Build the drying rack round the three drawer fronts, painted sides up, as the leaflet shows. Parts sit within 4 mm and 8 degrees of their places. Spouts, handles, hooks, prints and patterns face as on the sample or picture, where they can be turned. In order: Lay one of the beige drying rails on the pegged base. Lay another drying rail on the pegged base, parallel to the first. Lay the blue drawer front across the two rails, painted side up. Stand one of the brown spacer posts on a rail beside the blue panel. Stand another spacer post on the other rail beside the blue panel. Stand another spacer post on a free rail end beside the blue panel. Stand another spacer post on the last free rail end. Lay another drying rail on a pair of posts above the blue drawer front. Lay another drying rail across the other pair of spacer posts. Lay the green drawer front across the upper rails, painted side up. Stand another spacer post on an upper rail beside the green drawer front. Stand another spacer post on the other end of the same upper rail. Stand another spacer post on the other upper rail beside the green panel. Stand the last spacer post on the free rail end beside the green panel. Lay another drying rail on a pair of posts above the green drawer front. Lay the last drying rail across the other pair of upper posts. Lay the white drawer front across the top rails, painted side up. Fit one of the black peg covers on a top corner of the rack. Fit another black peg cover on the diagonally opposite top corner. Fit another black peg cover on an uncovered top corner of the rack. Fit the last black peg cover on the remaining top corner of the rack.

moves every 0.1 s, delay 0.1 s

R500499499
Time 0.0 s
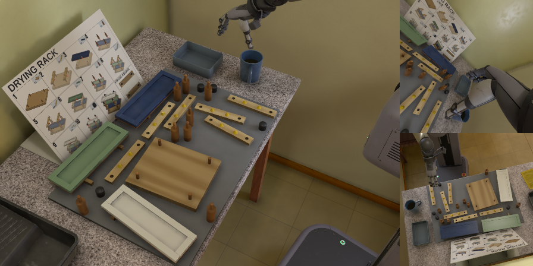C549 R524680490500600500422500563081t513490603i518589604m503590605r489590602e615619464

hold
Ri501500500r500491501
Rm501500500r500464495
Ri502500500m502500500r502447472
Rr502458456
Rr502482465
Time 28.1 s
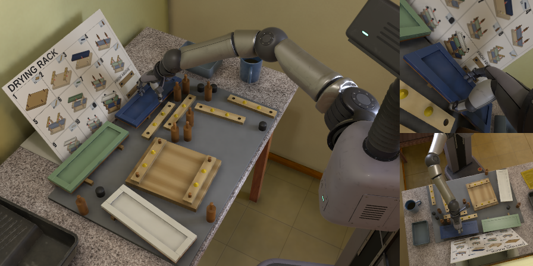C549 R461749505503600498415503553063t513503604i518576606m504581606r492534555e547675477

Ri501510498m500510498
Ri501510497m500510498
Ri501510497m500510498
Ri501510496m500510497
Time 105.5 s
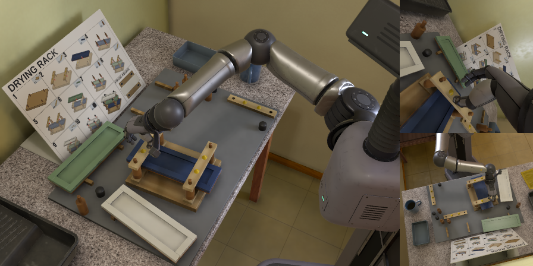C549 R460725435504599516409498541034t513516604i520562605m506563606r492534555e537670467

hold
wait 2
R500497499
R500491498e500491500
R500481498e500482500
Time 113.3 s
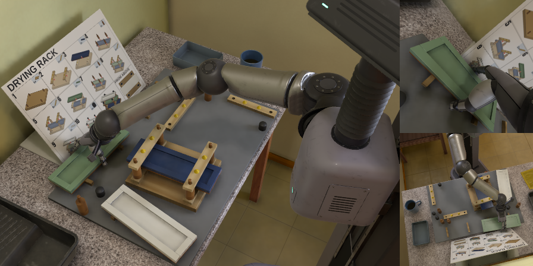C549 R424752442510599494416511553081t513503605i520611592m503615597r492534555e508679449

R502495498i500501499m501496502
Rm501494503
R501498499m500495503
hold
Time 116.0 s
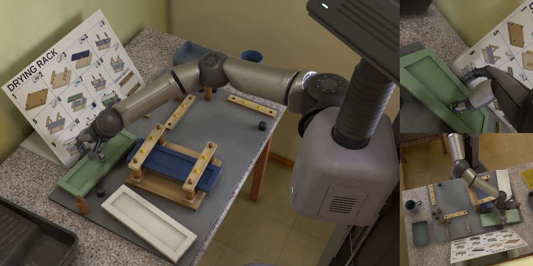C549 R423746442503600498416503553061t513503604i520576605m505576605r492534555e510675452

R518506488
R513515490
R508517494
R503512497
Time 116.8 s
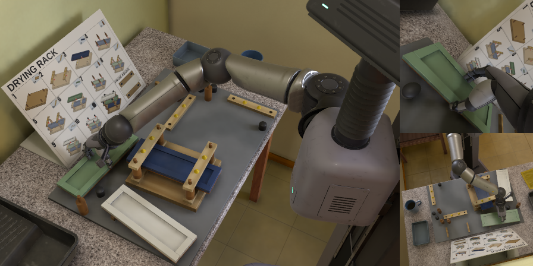C549 R428749438503600498416503554061t513503604i520576605m505576605r492534555e511675455

Ri498503500m498507500
Ri498508499m498510500
Ri499510498m499510499
Ri501510498m500510499
Ri501510497m500510498
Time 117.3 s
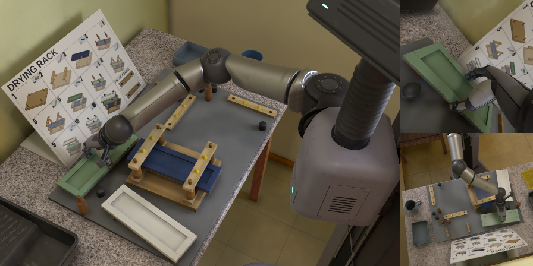C549 R428749438503600498416503554069t513503604i518583605m504585605r492534555e511675455

Ri501510497m500510498
Ri501510496m500510497
Ri501510496m500509497
Ri501509495m500507498
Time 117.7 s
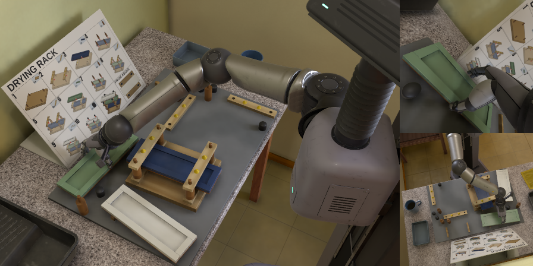C549 R428749438503600498416503554081t513503605i520596601m504597603r492534555e511675455

Ri500508495m500505499
Ri500506496m500504499
Ri500506496m500504499
Rm500504499
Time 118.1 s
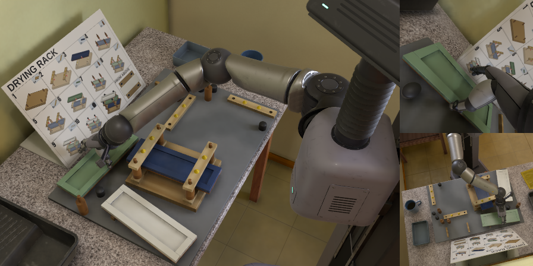C549 R428749438503600498416503554081t513503605i520607595m504605600r492534555e511675455

Ri500502498m500504499
R501501499i500502498m500503499
R501504499i500503498m500503499
R501509499m500503499
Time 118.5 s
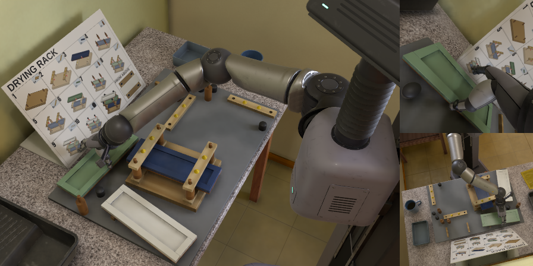C549 R428749438503600498416503554081t513503605i520609593m504610599r492534555e511675455

R500512499
R500513499i500499501
R500512499
R501509499
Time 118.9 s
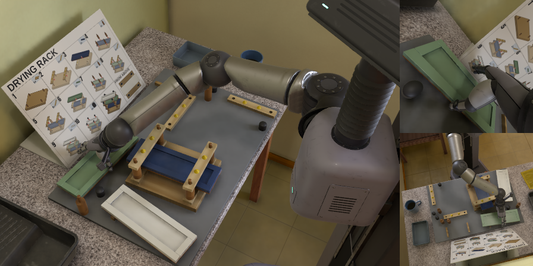C549 R428753438503600498416504554081t513503605i520612591m504613598r492534555e511677453

R501505499i501500500
Ri500501499
Ri500501499
hold
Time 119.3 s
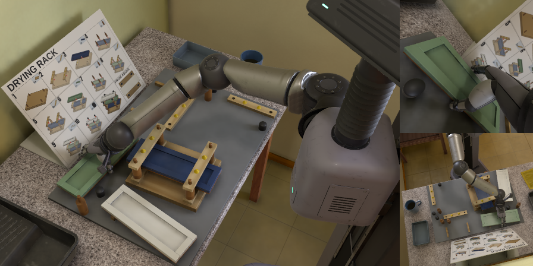C549 R428755438503600498416504554081t513503605i521611592m504614598r492534555e510678453

Ri500502498
Ri499497503m500495503
Ri498494505m500492505
Ri499493505m499492504
Ri500492505m499491504
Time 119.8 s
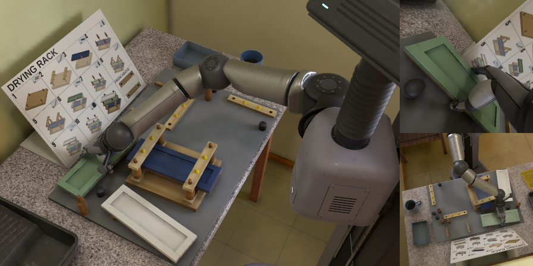C549 R428755438503600498416503554081t513503605i519606595m504608602r492534555e510678453

Ri502492505m499491504
Ri503492504m499491503
Ri503492504m499491503
Ri502492504m499491503
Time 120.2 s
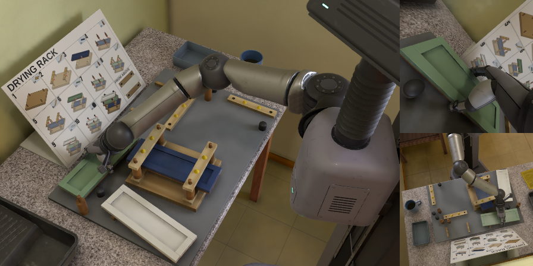C549 R428755438503600498416503554081t513501604i521600599m503598605r492534555e510678453

Ri501492504m499491502
Ri499492503m499491502
Rt500504500
Ri500495502m499493502
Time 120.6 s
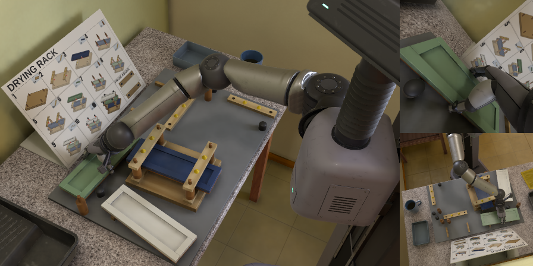C549 R428755438502600498416503554081t513499604i521597601m502595606r492534555e510678453

hold
hold
R500492499
R500483499e502494505
R501467499e504486510
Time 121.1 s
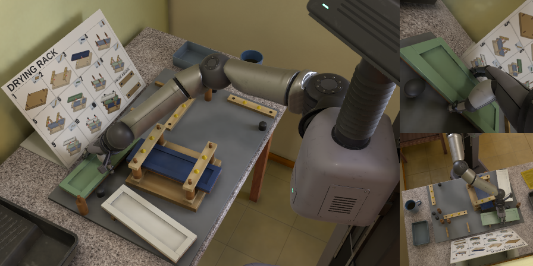C549 R428755438503600498416503554081t513499604i521597600m502595607r492534555e511678453

R502453499500499500500e508479515
R507443498500495500500
R513443498501490500500
R519451498500484500500
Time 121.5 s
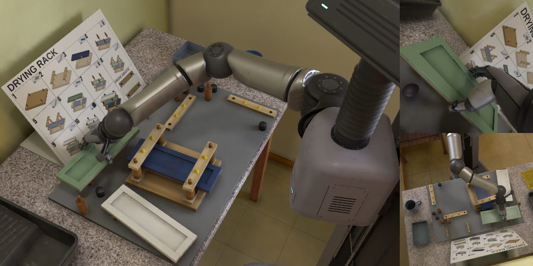C549 R429741438503600498415504552081t514499604i521597601m502595607r492534555e513672457

R525461498500480500500
R528471498500477500500
R529477497500476501500
R530481497501475501500e530494525
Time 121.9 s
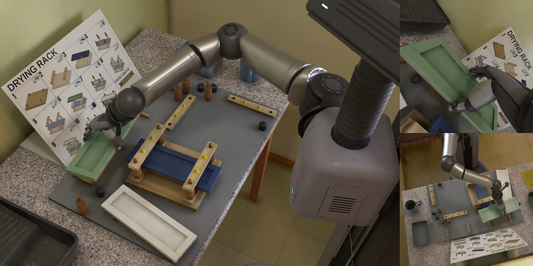C549 R437729437503600499405503532081t514499604i521597601m502595607r492534555e520664466

R530483497501475501500e530497523
R529487497500476500500
R529490497500476500500
R529493497500476500500
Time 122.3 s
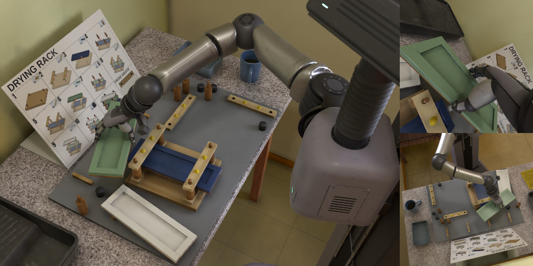C549 R446724437502600500400502505081t514499604i521597601m502595607r492534555e530663474

R529496497500476500500
R529497497500476500500
R529497497500476500500
R529497498500475500500
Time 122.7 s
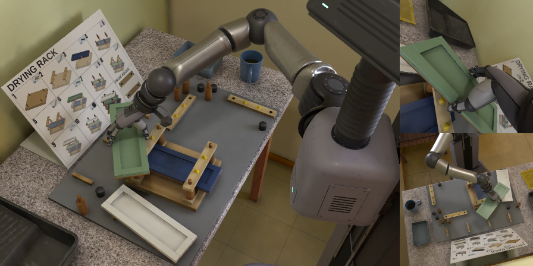C549 R455723436502600501402502478081t514499604i521597601m502595607r492534555e539662478

R529498498500475501500
R529498498500475501500
R529498497500476501500
R529498497500476500500
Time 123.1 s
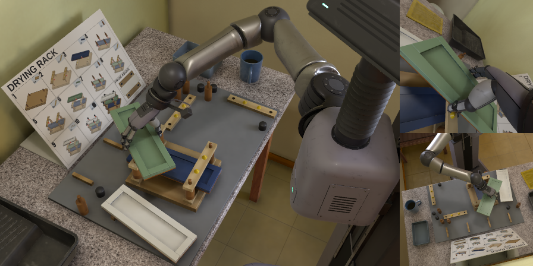C549 R464723436502600501412502452081t514499604i521597601m502595607r492534555e547663482

R529498497500475500500
R529498498500475500500
R529499498500475500500
R529499497500475500500
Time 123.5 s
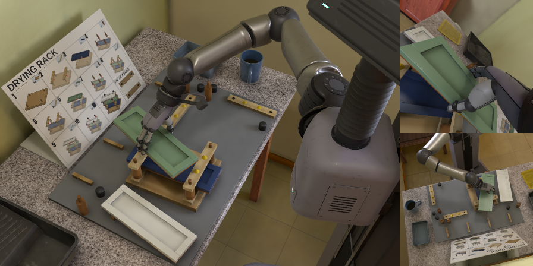C549 R474723435501600501428502430081t514499604i521597601m502595607r492534555e553664484

R529500497500476500500
R526503497500477500500
R523506498500480500500
R516511498500486500500
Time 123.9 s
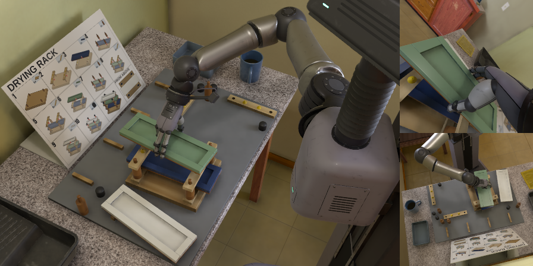C549 R482724435501600501449502414081t514499604i521597601m502595607r492534555e558665485

R510515499500492500500
R504512499
hold
hold
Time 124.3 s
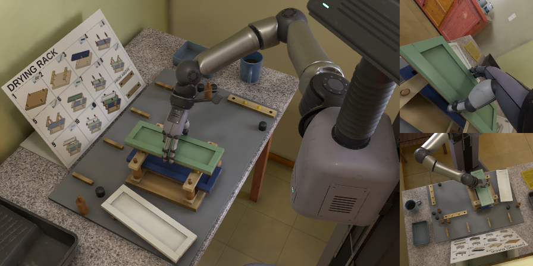C549 R486728435501600501458501409081t514499604i521597601m502595607r492534555e558666485

hold
hold
R501500499501500502500
R501501500502500504500
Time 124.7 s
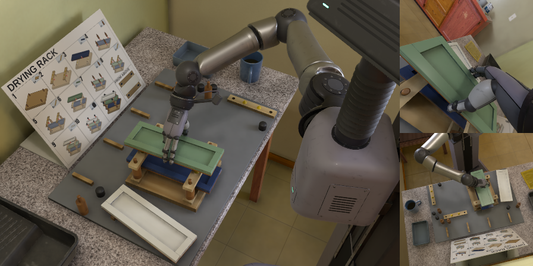C549 R486729435501600501458501409081t514499604i521597601m502595607r492534555e558666485

R501505500
R501508500
R500509499
R500507499
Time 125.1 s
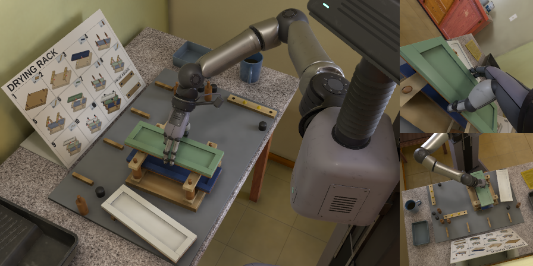C549 R486731435498600503458502409081t514499604i521597601m502595607r492534555e559666485

hold
hold
hold
Rt500501500i501504497m500507498
Ri502503498m500509497
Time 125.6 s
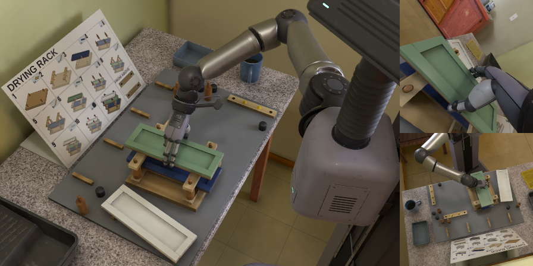C549 R486732435497600503458501409081t514499604i521597600m502595607r492534555e559667485

Ri502503498m500509497
R500500498t500499500i502504497m500509496
Ri500505497
Ri500506496m500505498
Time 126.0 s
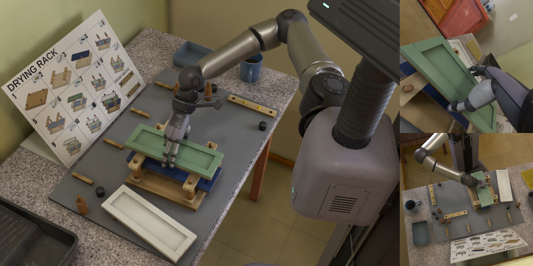C549 R486732435497600503458501409081t514499604i523602597m502607603r492534555e559667485

Rt500501500i500506496
Ri500505496
Ri500503498
hold
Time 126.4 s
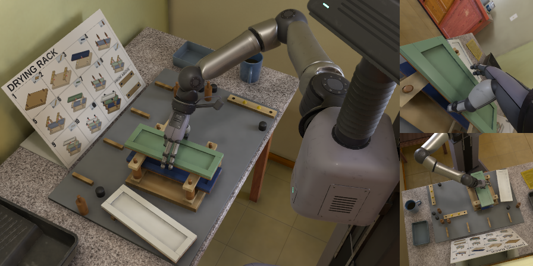C549 R486732435497600503458501409081t514499604i523609592m502611601r492534555e559667485

R500499499
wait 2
R500495499
R500491499
R500483499
R500477499
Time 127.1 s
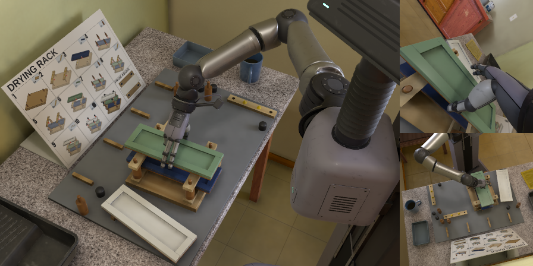C549 R486731435497600503458501409081t514499604i523610592m502611601r492534555e559667485

R500477499
R500482499i499500500m501500499
R500489499i498500501m501502498
Ri498499501
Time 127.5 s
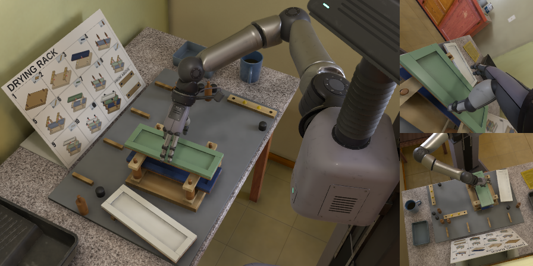C549 R486724435497600503458501409081t514499604i523610592m502610601r492534555e560665485

Ri498499501m501501499
Ri499500500m501500499
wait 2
R500493499t499510500i499466513m502470506
R498486498500501500500t499513500i499463513m502466506
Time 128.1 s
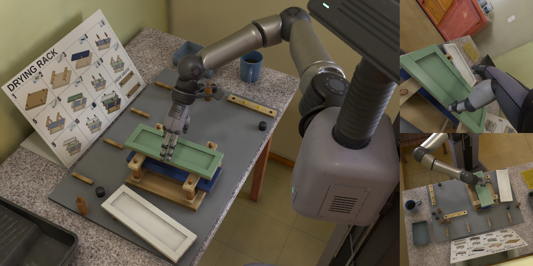C549 R486723435497600503458501409081t514499604i521610592m503612599r492534555e560665485

R491481494500503500500t499513500i499470508e494499500
R482482489500506500500i500484501m500488500
R468491482500511500500t500504500i500488500m500487500
R456500476499515499500i500496500m500488500
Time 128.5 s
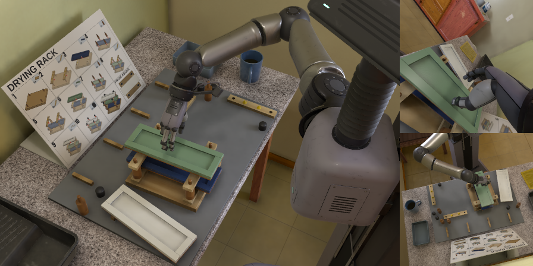C549 R483719434497600503455501411050t513513605i520572605m505578605r492534555e559665485

R447508472499518499500t500502500m500496501
R443511470499519500500t500507499i500499500m500503500r500500499e446496481
R442513469499520500500t499500500i500497500m500497500r500499500e445497476
R442513468499520500500t500503499m500495499e446499472
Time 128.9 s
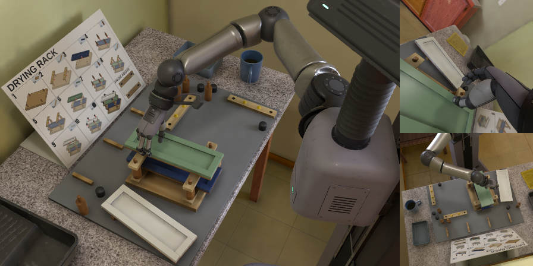C549 R468720426499600503440502420040t513516604i520567605m505570605r492534555e544663481

R442513468499520500500t501510498i500494499m500491499r500500498e446501467
R441512468499520501500t500499500i500499500m500499500r500501500
R441512468499521501500t500495501i500501500m500500501r500500501
R442513469499521501500
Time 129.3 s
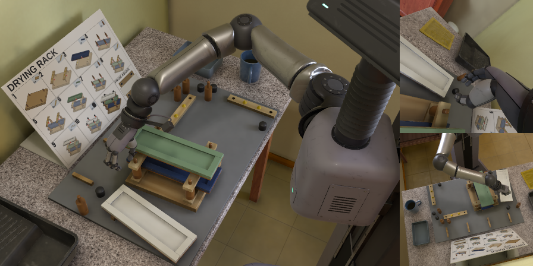C549 R449724416500600501424501435028t513522603i520562605m505563605r492534554e526662471

R443512469500520501500
R445513471500519501500t500498500m500499500e461511449
R454515475500516501500
R466518481500512501500
